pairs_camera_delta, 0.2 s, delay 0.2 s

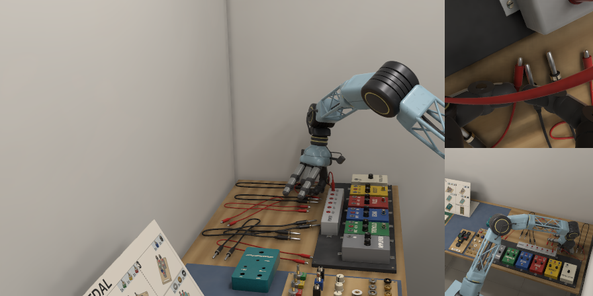R 318 162 1976, -9 99 12, -67 3 -74, 4, tips 0 -15 158, 30 124 158, 0 12 160, -30 125 157. Base. Camera 722, -5 -96 -27

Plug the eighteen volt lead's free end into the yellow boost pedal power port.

position x=+0 y=+11 z=+3 rotation rx=-0.5 ry=+0.5 rz=+0.3 grip=+1 thumb thumb_x=+0 thumb_y=+0 thumb_z=+0 index index_x=+0 index_y=+1 index_z=+0 middle middle_x=+0 middle_y=+0 middle_z=+0 ring ring_x=+0 ring_y=+0 ring_z=+0
